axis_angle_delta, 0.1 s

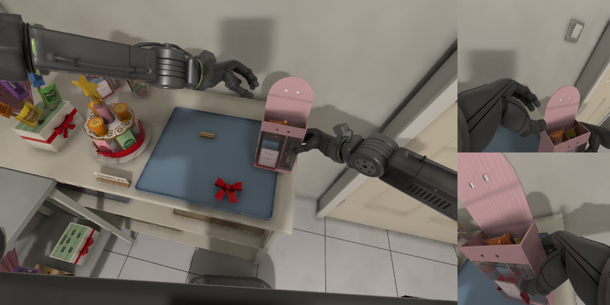R 492 -147 138, 4 86 -51, 93 -23 -30, 43, tips 9 10 104, 18 65 106, 4 66 106, -10 67 102, -22 63 91. L 546 -26 275, -17 -79 -59, -97 23 -2, 22, tips 13 -22 104, 20 -56 106, 5 -57 105, -8 -33 55, -18 -33 50. Base. Head 3 56. Camera 125 4 630, 56 3 -83, 6 -100 0

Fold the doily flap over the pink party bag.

right position: 0.0 -0.1 0.0; rotation: 1.00 0.00 0.07 0.2; gripper: 2.7; thumb: 0.4 3.1 -0.8; index: -0.1 -1.6 -0.3; middle: 0.0 -1.1 -0.3; ring: 0.0 -0.5 -0.1; little: 0.0 -0.2 0.0
left position: 4.4 -3.8 2.0; rotation: -0.80 0.54 -0.26 7.8; gripper: 2.3; thumb: 0.0 0.0 0.0; index: 0.0 0.0 0.0; middle: 0.0 0.0 0.0; ring: 0.0 0.0 0.0; little: 0.0 0.0 0.0
base: 0.0 0.0 0.0
